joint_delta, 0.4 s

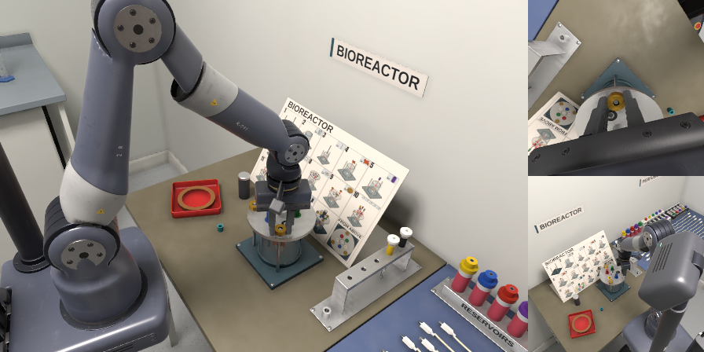R joints 3 28 103 0 49 106, 437 -17 160, 0 0 -100, -95 32 0, 26. Torso joints 577. Base. Camera 132 -557 772, 35 72 -60, 91 -42 2

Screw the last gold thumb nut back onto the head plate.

R500504499502501777515 B500500500
